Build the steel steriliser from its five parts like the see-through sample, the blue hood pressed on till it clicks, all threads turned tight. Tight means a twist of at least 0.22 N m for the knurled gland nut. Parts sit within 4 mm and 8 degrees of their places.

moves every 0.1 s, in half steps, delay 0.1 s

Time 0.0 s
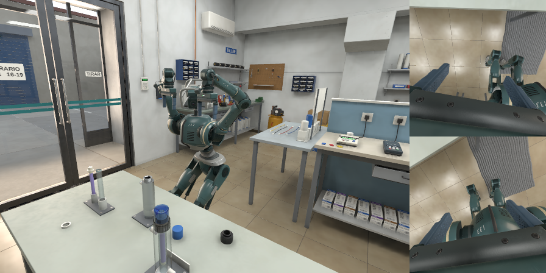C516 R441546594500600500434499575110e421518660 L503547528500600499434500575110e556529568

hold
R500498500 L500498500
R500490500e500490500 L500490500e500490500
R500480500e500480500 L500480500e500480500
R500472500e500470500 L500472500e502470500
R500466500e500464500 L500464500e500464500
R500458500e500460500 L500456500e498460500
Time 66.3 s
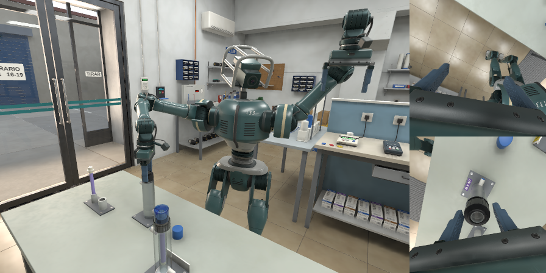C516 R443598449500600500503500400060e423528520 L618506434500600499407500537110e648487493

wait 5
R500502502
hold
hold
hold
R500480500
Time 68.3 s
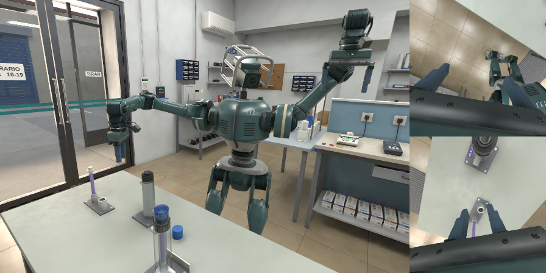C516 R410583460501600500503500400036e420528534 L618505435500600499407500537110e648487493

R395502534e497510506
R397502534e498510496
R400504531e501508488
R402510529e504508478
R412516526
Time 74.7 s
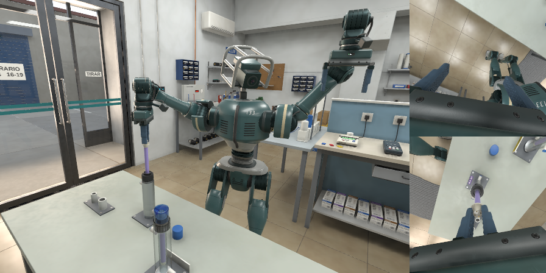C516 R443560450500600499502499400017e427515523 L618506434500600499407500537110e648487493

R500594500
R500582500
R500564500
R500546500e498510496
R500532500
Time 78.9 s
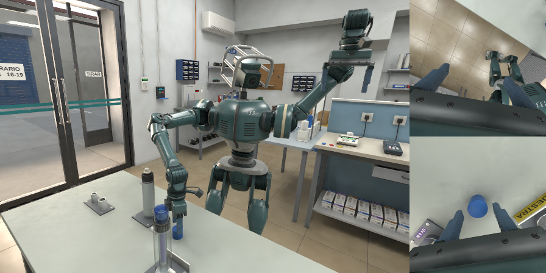C516 R477637421501600500536500407060e448548482 L618505434500600499407500537110e648487493

R500528500
R500514500
R500504500
hold
hold
R500500500500500500471
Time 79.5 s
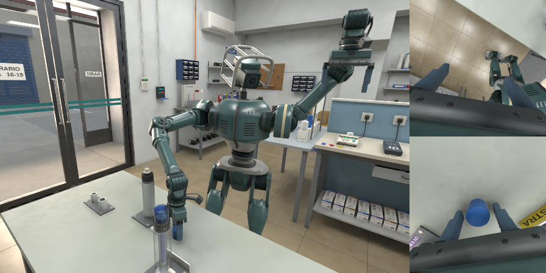C516 R477642421500600500536500407060e450553481 L618505435500600499407500537110e648487493

hold
hold
hold
hold
hold
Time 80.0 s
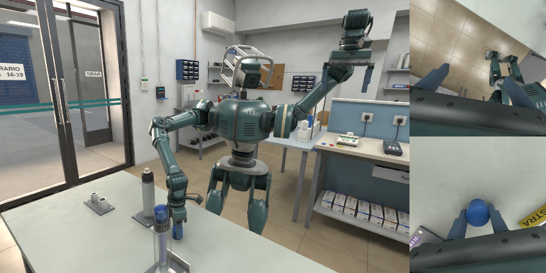C516 R477642421500600500536500407041e450553481 L618505435500600499407500537110e648487493

R500490500e500486500
R498474500
R494450503
R489426509
R481412516
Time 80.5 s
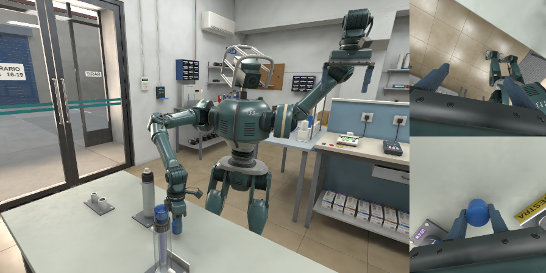C516 R477636421500600500536500407040e448548482 L618506434500600499407500537110e648487493

R472408525
R465406529
R463408530
R465408529
R465410531
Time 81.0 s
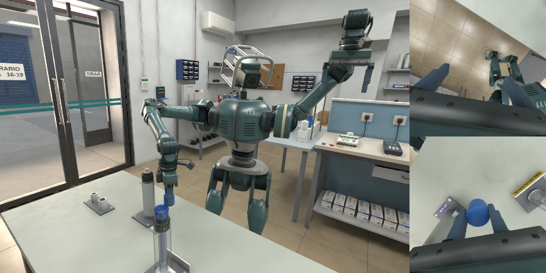C516 R469611428500600499536499407040e438533493 L618506435500600499407500537110e648487493

R463408532
R463410532e482458546
R455414536e481462552
R446428545e475474559
R439446552
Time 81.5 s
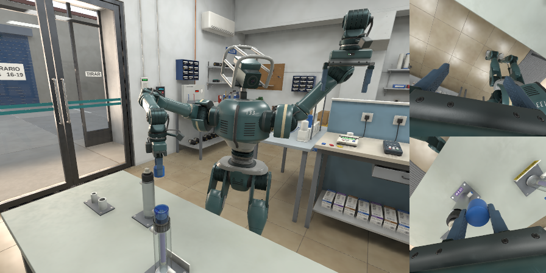C516 R456584438500600499536499407040e432522507 L618506434500600499407500537110e648487493

R435470554
R444494545
R465516529
R485522513
R494512503
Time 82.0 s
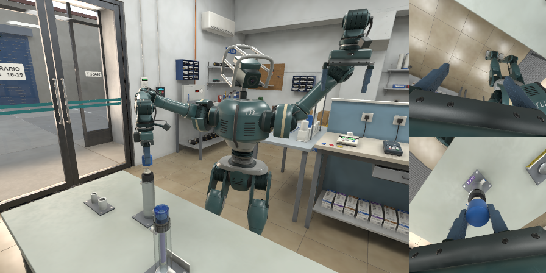C516 R443581450500600499536499407040e425522522 L618505435500600499407500537110e648487493

hold
hold
hold
R502508500
R504516500
R502522500
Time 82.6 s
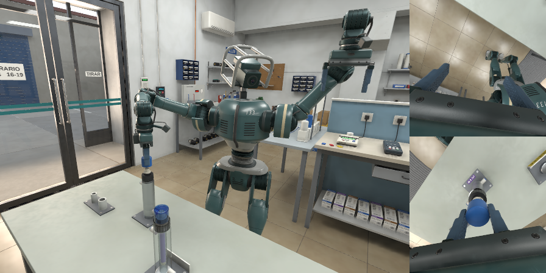C516 R443582450500600500536499407040e424523522 L618505435500600499407500537110e648487493

R500526500
R500526502
R500524500
R500522500
R500520500
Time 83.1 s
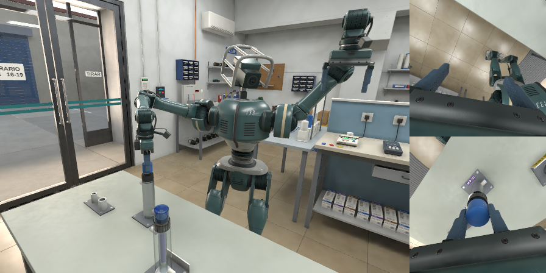C516 R443589450500600499536499407040e424526522 L618505435500600499407500537110e648487493

R500520500
R500520500
R500528500
R502532500
R502534502
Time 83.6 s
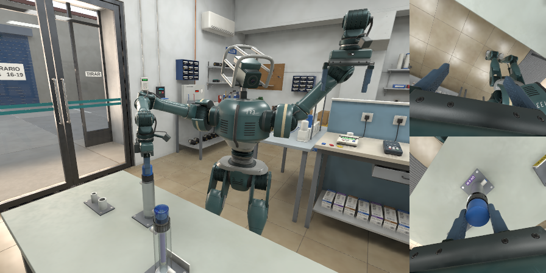C516 R443591450500600499536499407040e423527521 L619505435500600499407500537110e648487493

hold
hold
R502524502
R502514502
R502504502
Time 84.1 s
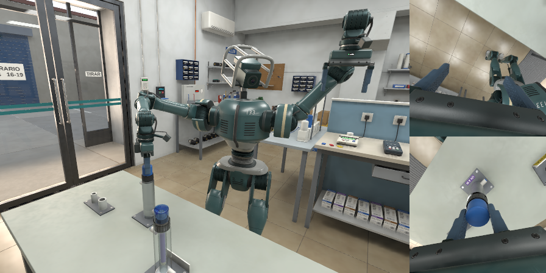C516 R443591450499600499536499407040e423527521 L619506435500600499407500537110e648487493

R502494502e504490498
hold
R502492500
hold
hold
R502492500502500500519
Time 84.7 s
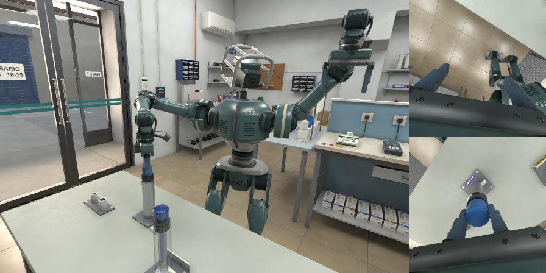C516 R443591450500600499536499407040e424526522 L618505434500600499407500537110e648487493

hold
hold
R500502502
hold
hold
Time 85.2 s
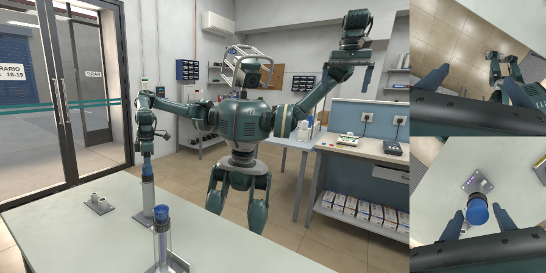C516 R443590450500600500536500407059e424525521 L618505434500600499407500537110e648487493

hold
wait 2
R500488500500500500520
R500472500
R500454500
R502442502
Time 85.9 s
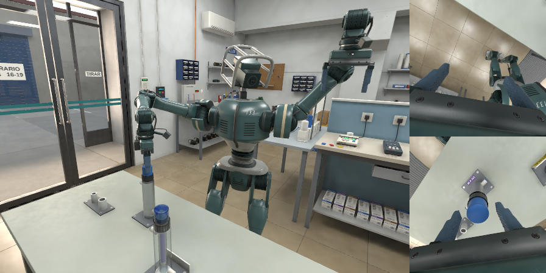C516 R443587450500600500536500407074e424524522 L618505434500600499407500537110e648487493

R505436508
R507434513
R510436521
R515440527
R514454523
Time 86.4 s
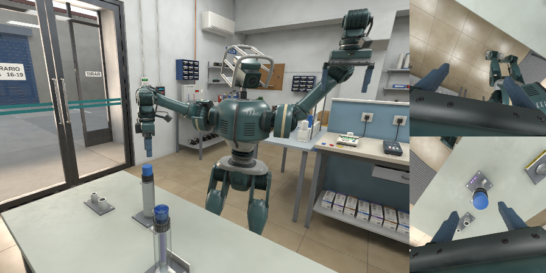C516 R444572452500600500536500407079e425519525 L618505434500600499407500537110e648487493

R510468517
R503486508
R500496502
hold
hold
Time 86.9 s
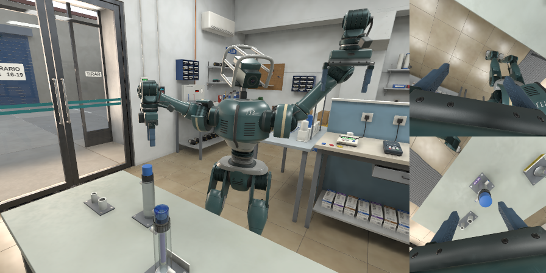C516 R447562457500600500536500407079e425517528 L618505435500600499407500537110e648487493

hold
hold
hold
hold
hold
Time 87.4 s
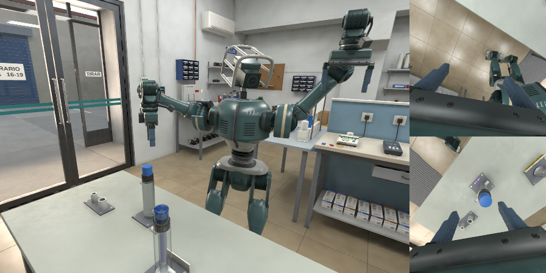C516 R447562457500600500536500407079e425517528 L618505435500600499407500537110e648487493

hold
hold
hold
hold
hold
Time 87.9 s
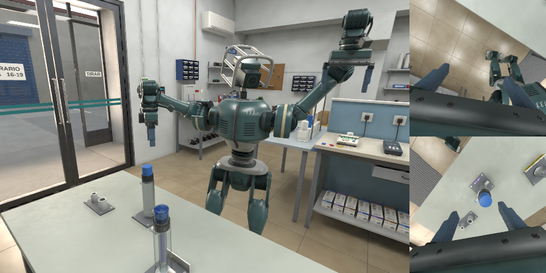C516 R447562457500600500536500407079e425517528 L618505435500600499407500537110e648487493

done
